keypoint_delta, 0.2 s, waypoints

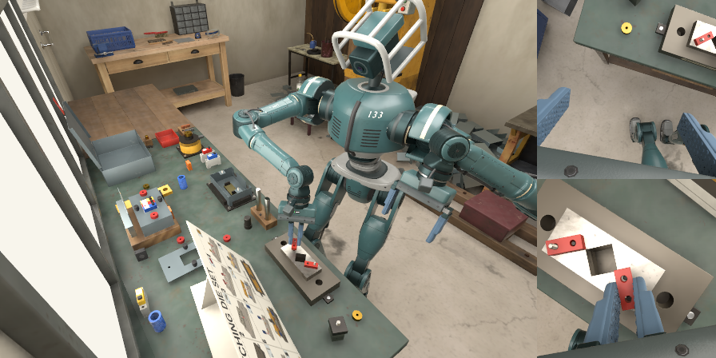R 62 712 605, -8 93 -35, -98 0 20, 15. L 329 536 507, -25 95 -19, -61 0 79, 110. Base. Camera 788, -2 61 79, 100 3 0

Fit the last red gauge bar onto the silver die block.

R500504500485500503515500497 B500500500
